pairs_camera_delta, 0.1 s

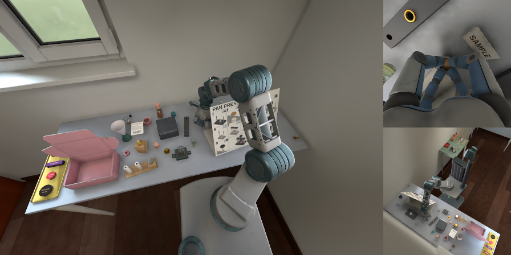R 77 -25 906, 0 58 81, 97 -19 13, 17, tips 0 -19 156, 18 0 155, 0 16 155, -18 0 155. Base. Head -6 54. Camera 1555, 0 -58 -81

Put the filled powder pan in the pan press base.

position x=-1 y=-37 z=-16 rotation rx=+0.3 ry=+1.8 rz=+2.5 grip=-15 thumb thumb_x=+0 thumb_y=+4 thumb_z=-2 index index_x=-6 index_y=+0 index_z=-3 middle middle_x=+0 middle_y=-6 middle_z=-3 ring ring_x=+6 ring_y=+0 ring_z=-3 | base forward=+0 left=+0 turn_left=+0.0
